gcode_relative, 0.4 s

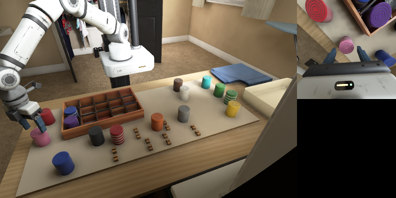R 541 -463 105, 0 1 -100, 56 83 0, 68. Base. Camera 1115 -190 559, -76 27 -59, 36 93 -2

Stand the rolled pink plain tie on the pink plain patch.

G91 G1 X0.1 Y-0.2 Z-13.3
